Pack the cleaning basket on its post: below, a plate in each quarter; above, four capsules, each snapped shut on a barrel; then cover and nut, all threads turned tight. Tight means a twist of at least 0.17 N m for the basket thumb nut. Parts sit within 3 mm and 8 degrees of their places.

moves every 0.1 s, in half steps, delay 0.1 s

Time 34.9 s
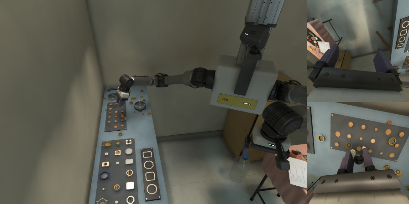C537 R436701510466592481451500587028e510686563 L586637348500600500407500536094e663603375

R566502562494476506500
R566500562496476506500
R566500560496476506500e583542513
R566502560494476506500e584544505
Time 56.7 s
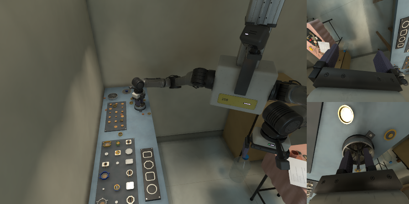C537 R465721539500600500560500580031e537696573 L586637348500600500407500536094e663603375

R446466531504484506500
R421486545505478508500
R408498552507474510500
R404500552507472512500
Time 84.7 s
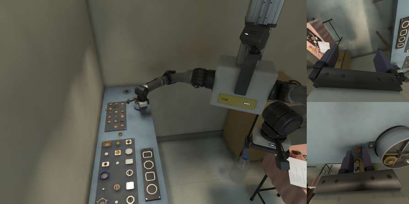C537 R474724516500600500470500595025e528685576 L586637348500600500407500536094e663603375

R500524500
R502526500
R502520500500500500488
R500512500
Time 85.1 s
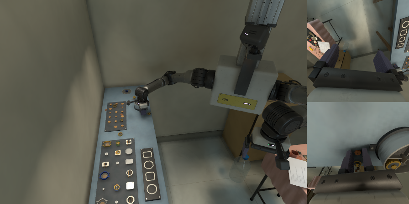C537 R474728516500600500470500595025e529686576 L586637348500600500407500536094e663603375

R498506500
R500502500
hold
hold
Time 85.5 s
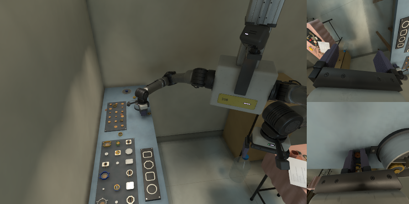C537 R474730516500600500470500595015e530687576 L586637348500600500407500536094e663603375

hold
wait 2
R500490500
R500476500
R498452504
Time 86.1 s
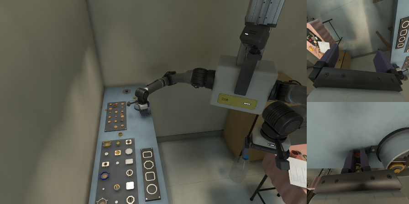C537 R474729516500600500470500595015e530687576 L586637348500600500407500536094e663603375

R497434512
R496428536
R496434564
R494456588
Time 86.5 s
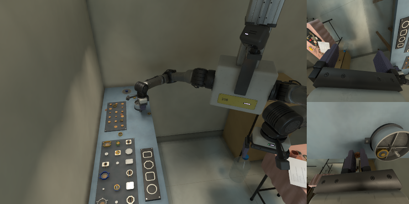C537 R473716520500600500470500595015e529683578 L586637348500600500407500536094e663603375

R491480602e551508517
R491496606e551516511
R493502604
R491502606
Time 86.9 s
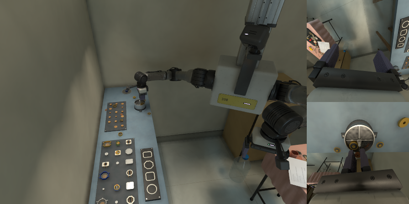C537 R472710543500600500470501595015e542682583 L586637348500600500407500536094e663603375

R489500606
R491500606e526506504
R491500604e520512499
R493502602
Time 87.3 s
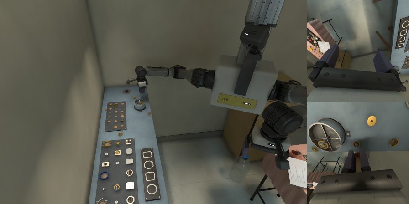C537 R470710564500600500470500595015e547681585 L586637348500600500407500536094e663603375

R491502604
R491508602e498504498
R492518590e492514493
R494542558e496514494
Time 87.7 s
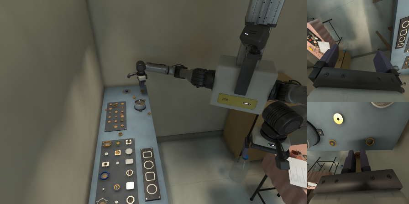C537 R468711589500600499470501595015e548681585 L586637348500600500407500536094e663603375

R496558532e501518492
R499552512
R500532502
R500514500
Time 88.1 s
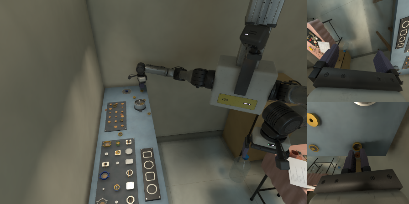C537 R468721595500600500470500595015e548683584 L586637348500600500407500536094e663603375

R498504500
hold
hold
hold
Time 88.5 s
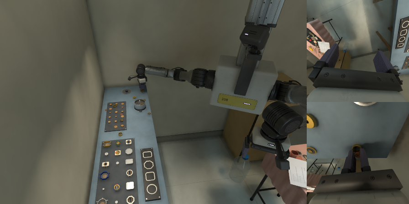C537 R468722595500600500470500595015e548684584 L586637348500600500407500536094e663603375

R500510498
R500520496
R500522496
R500518498500500500503
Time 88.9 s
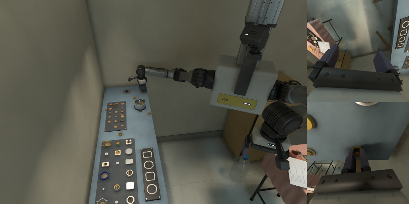C537 R468725594500600500470500595015e548685583 L586637348500600500407500536094e663603375

R500512500
hold
hold
hold
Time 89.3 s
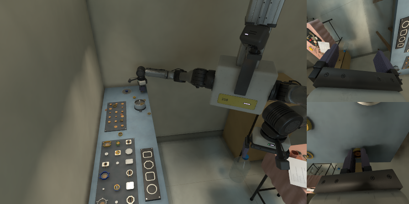C537 R468727594500600500470500595018e548686583 L586637348500600500407500536094e663603375

hold
hold
R500488500
R500478496
R503474480
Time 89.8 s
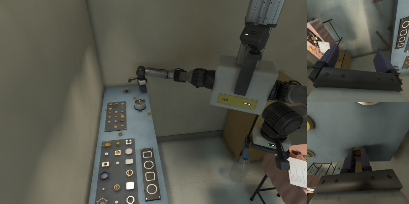C537 R468726594500600500470500595018e548686583 L586637348500600500407500536094e663603375

R507478458
R515488429
R518498405
R521500397
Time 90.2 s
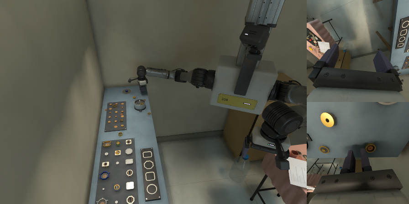C537 R470722583500600500470500595018e550687583 L586637348500600500407500536094e663603375

R519500399
R515502417
R512504437
R506506464
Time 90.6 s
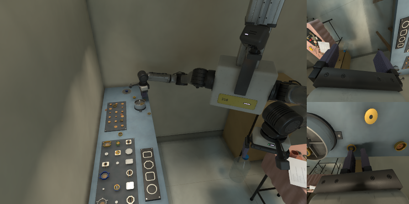C537 R474722561500600501470499595018e552693579 L586637348500600500407500536094e663603375

R503506488
R500504498
R500502500
hold
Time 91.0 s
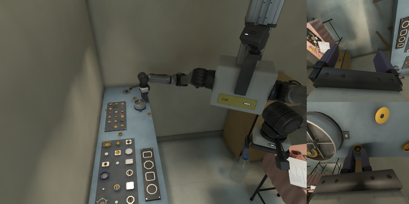C537 R474723560500600500470500595018e552694579 L586637348500600500407500536094e663603375

hold
R500514500
R500526500
R500526500
R500520500500500500489
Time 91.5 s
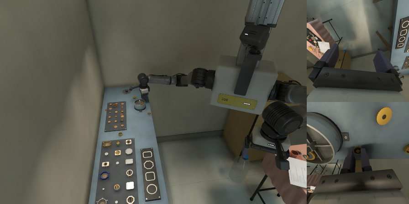C537 R474727560500600500470500595018e552695578 L586637348500600500407500536094e663603375

R500512500
hold
hold
R500500500
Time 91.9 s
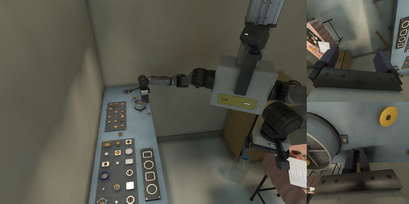C537 R474729560500600500470500595009e553696578 L586637348500600500407500536094e663603375

hold
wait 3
R500490500
R500480502
R497468512
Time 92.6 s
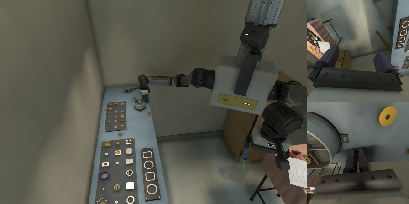C537 R474727560500600500470500595009e553696578 L586637348500600500407500536094e663603375

R494464528
R488476555
R485492579
R482500591
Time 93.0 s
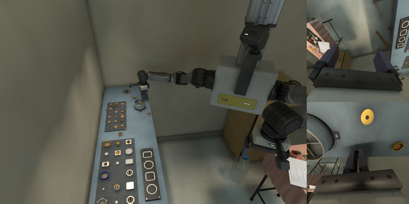C537 R472722571500600500470500595009e552690581 L586637348500600500407500536094e663603375

R482500593
R482498591
R485500581
R490500555
